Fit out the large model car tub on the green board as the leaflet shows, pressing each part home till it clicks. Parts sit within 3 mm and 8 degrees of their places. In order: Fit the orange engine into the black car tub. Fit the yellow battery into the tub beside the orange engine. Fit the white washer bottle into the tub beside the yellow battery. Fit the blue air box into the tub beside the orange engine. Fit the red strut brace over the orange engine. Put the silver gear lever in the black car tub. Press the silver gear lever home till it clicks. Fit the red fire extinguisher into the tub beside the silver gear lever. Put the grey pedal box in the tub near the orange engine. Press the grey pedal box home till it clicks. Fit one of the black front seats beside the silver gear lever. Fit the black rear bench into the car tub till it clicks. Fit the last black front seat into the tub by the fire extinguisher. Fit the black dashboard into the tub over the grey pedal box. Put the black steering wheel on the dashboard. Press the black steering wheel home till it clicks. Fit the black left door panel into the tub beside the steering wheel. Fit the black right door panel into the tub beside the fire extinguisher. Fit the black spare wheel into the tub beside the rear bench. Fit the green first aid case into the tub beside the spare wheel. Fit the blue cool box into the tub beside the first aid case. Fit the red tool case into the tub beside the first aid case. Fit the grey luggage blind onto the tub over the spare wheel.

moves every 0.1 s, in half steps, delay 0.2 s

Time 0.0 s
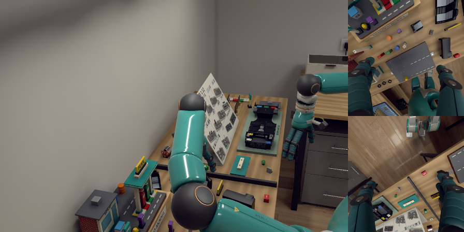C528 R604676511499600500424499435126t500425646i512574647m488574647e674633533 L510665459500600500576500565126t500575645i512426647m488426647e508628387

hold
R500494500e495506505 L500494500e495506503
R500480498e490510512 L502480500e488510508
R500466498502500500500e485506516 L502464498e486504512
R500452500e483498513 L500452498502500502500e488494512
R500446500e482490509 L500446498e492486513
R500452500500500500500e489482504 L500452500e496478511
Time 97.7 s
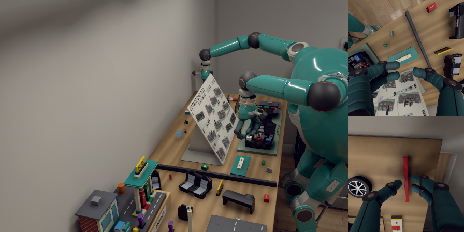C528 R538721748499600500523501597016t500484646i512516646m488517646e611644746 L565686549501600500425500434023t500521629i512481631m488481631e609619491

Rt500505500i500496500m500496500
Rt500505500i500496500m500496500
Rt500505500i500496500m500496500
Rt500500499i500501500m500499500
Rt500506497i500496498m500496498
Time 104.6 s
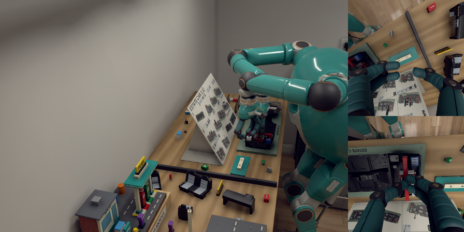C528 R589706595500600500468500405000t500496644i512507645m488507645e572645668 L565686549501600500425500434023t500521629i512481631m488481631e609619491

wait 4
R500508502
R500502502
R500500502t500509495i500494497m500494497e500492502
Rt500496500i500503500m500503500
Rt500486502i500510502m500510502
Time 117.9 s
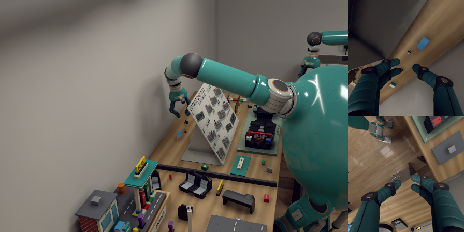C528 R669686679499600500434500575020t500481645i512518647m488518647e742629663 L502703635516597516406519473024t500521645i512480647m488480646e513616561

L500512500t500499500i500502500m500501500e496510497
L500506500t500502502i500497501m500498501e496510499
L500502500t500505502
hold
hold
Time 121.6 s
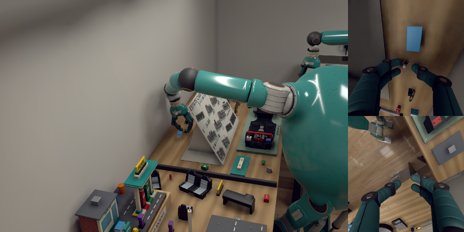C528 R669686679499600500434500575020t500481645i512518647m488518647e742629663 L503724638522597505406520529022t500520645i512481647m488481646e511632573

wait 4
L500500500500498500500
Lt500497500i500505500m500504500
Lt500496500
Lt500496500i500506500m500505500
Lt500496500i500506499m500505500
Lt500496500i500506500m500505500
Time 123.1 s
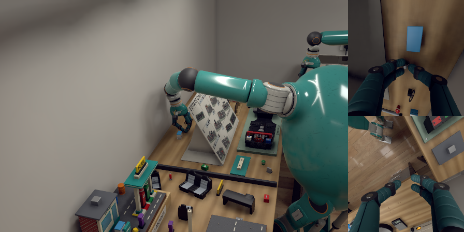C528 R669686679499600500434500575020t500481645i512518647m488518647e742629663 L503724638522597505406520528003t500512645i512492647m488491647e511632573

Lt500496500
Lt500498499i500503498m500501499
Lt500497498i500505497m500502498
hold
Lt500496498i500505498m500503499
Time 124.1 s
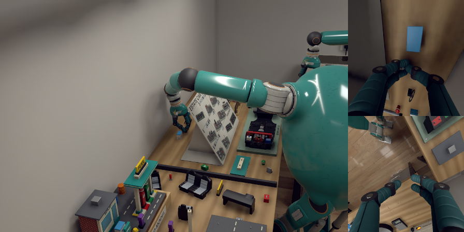C528 R669686679499600500434500575020t500481645i512518647m488518647e742629663 L503724638522597505406520528000t500507644i512498646m488497645e511632573

L498468500
L498444500m500501500
L500426498t500498499i500501500e504462480
L500404500t500497499i500502500m500502500e506454481
L500388500i500502499m500502499e510452479
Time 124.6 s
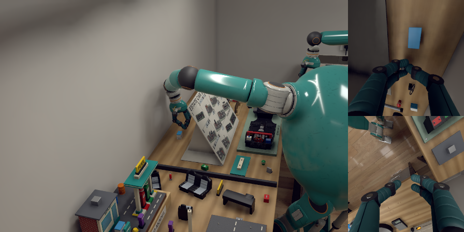C528 R669686679499600500434500575020t500481645i512518647m488518647e742629663 L502715638522597505406520528000t500507645i512498646m488497646e511627570

L500376502t500499500i500501500m500501500
L500374500t500498499i500502499m500501499
L502370498t500497499m500502499
L507372495
L518374491
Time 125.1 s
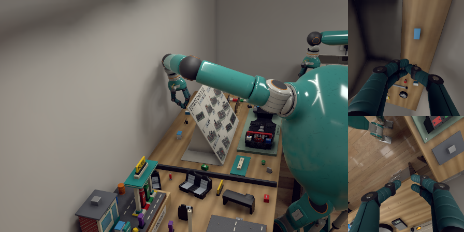C528 R669686679499600500434500575020t500481645i512518647m488518647e742629663 L502683638522597505406520528000t500507644i512498646m488497646e514615565

L532380481
L557400468e511464459
L580428451e508470443
L598464441
L605498436
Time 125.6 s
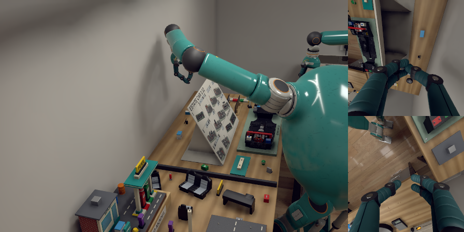C528 R669686679499600500434500575020t500481645i512518647m488518647e742629663 L512652632522597506406520528000t500506644i512498646m488498645e517606555

L598526441500502500500
L584546450
L557554468
L527552485
L509542496t500498499m500501500
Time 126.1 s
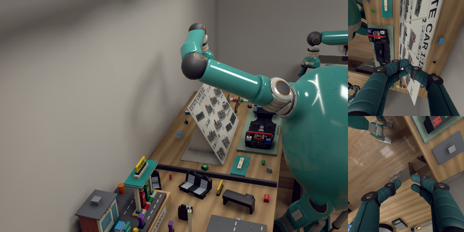C528 R669686679499600500434500575020t500481645i512518647m488518647e742629663 L537656617521598506406518529000t500506644i512498646m488498645e515610540

L502528498t500499500i500501500
L500516500
Lm500501500
L500500500i500501499
hold
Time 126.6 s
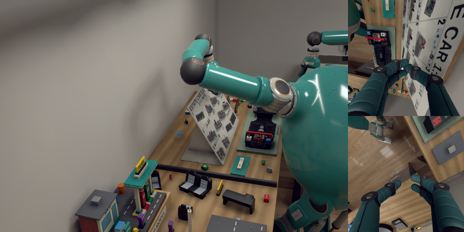C528 R669686679499600500434500575020t500481645i512518647m488518647e742629663 L539664616522597505406519528000t500507645i512498646m488497646e514612539

Lt500498499m500502499
Lt500497499i500502499
Lm500503499
Lt500496498i500503499m500503499 B498500502
Lt500498499i500502499m500502499 B490503507
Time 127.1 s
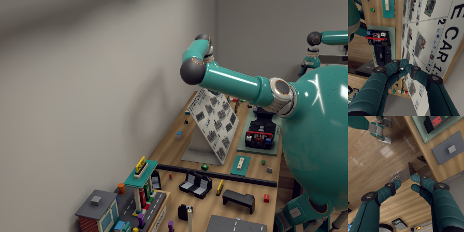C528 R669686679499600500434500575020t500481645i512518647m488518647e742629663 L539664616522597505406519529000t500506645i512497646m488497646e514612539

Li500501500m500501500 B478507516
Lt500499500 B464511526
B453514533
B446516538
Li500501499m500501499 B442517542
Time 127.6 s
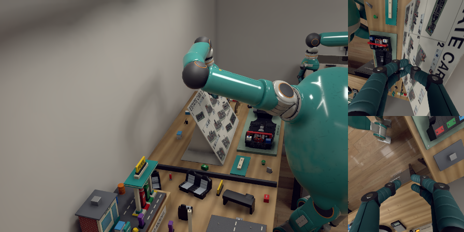C528 R664686669499600499430500571020t500481645i512518647m488518647e737629655 L538664598522597506405520523000t500506645i512497646m488498646e519612515

B442517542
Lt500498499 B444516540
Lt500497499i500502499m500502499 B450514536
Lt500496498i500503499m500503499 B460512530
Lt500499499i500502499m500501499 B471509521
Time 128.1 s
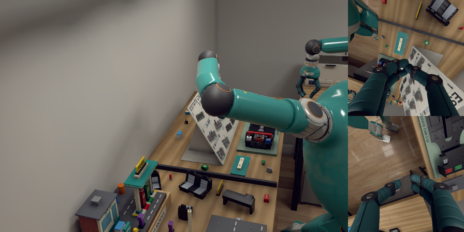C528 R654686638500600500420500560020t500481645i512518647m488518647e728629636 L540664548520597510402519508000t500506645i512497646m488497646e534612465

B484505512
Lt500498499m500502499
hold
Li500502499
Lt500497499i500503499
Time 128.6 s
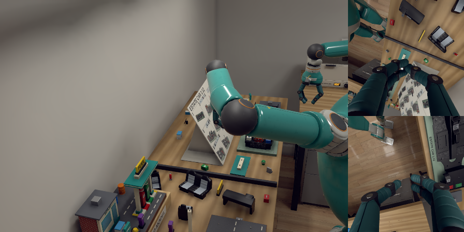C528 R651686627499600500417500555020t500481645i512518647m488518647e726629631 L543664531520597511402519503000t500506644i512497646m488497646e539612451

Lm500503499
hold
Li500502499m500502499
Lt500499500i500501500m500501500
hold
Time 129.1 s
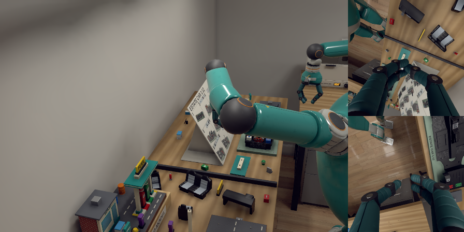C528 R651686627499600500417500555020t500481645i512518647m488518647e726629631 L543664532520597511402519503000t500505644i512498646m488498646e539612452

hold
Lm500501500
Lt500499499i500501499
hold
Lt500498499m500501499
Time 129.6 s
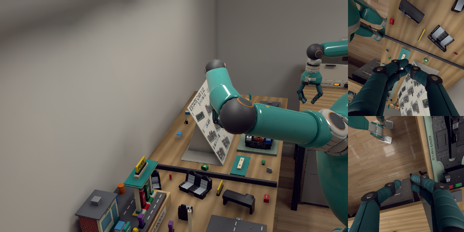C528 R651686627499600499417500555020t500481645i512518647m488518647e726629631 L543664532520597511402519503000t500506645i512497646m488497646e539612452

Lt500497499i500502499m500502499
Lt500496499i500503499m500503499
Lt500498499i500501499m500501499
Li500501500
Lt500499500
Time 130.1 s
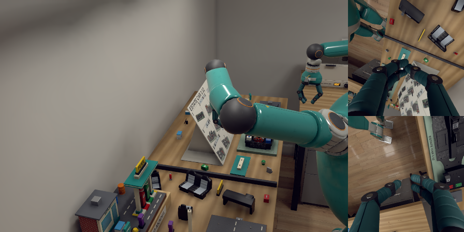C528 R651686627499600499417500555020t500481645i512518647m488518647e726629631 L543664532520597511402519503000t500505645i512497646m488498646e539612452

Lt500499499
Li500502499
Lm500501500
L500496500
L500484500
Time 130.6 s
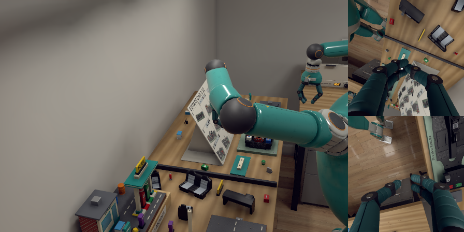C528 R651686627499600499417500555020t500481645i512518647m488518647e726629631 L543664532520597511402519503000t500506645i512497646m488497646e539612452

L503472505
L512470523500498500500
L524480545500494500500
L536506570500490500500
L547530586500488500500
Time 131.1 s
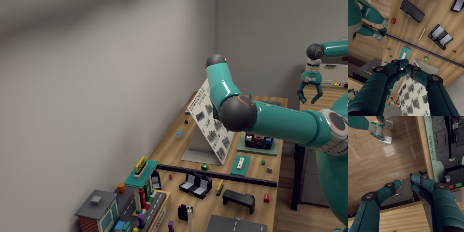C528 R651686627499600500417500555020t500481645i512518647m488518647e726629631 L545658535519597511402519502000t500506644i512497646m488497646e539609456

L554542597500488500500e495470593
L555546601500486500500e502470602
L555544601500486500500e505478607
L555544601502486500500e511486610
L556544604502486500500e518490611
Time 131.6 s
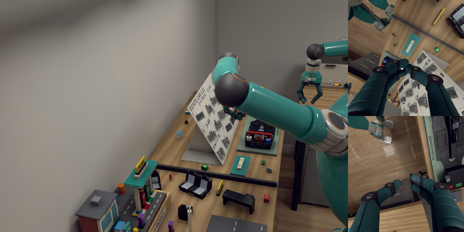C528 R651686627499600500417500555020t500481645i512518647m488518647e726629631 L559667560518598512402519490000t500506644i512497646m488497646e539601482

L555546601502486500500
L554544603502486500500
L554544603502486498500
L554546603502486498500
L554544603502486500500
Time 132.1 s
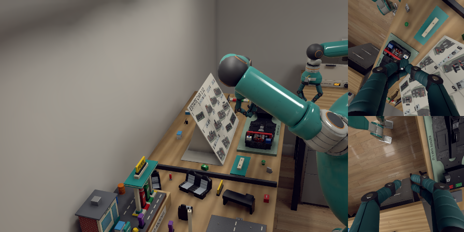C528 R651686627499600500417500555020t500481645i512518647m488518647e726629631 L574679588516598515404519478000t500506644i512497646m488497646e546602513

L556544604502488500500
L553546599502488500500
L545558585502488500500
L537570568502490500500
L521572540502494500500
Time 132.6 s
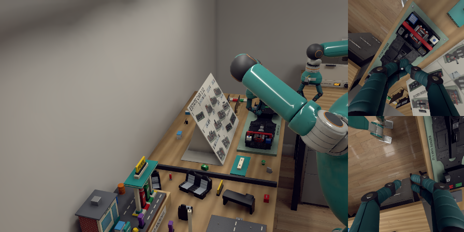C528 R651686627499600500417500555020t500481645i512518647m488518647e726629631 L589692615514597517408519466000t500506644i512497646m488497646e562613540

L509562520
L501542506
L498526500
L500514500
L500510500
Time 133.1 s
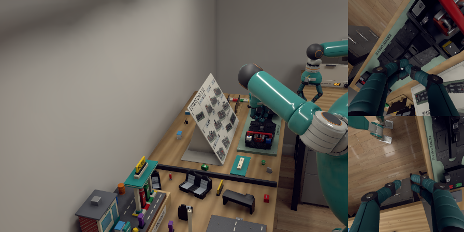C528 R651686627499600500417500555020t500481645i512518647m488518647e726629631 L594707623514597518409520463000t500506644i512497646m488497646e566623546

hold
hold
hold
hold
hold
L503510496502502498500
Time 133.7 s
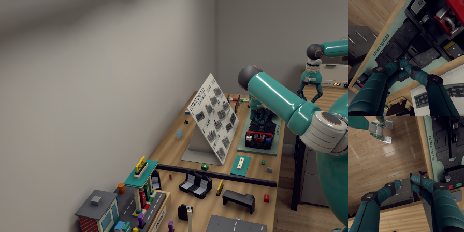C528 R651686627499600499417500555020t500481645i512518647m488518647e726629631 L594709623514597518409520463000t500506644i512497646m488497646e566624547

L505520495504504499500
L503522494
L500518498502502500500
L500514500
hold
L500502500
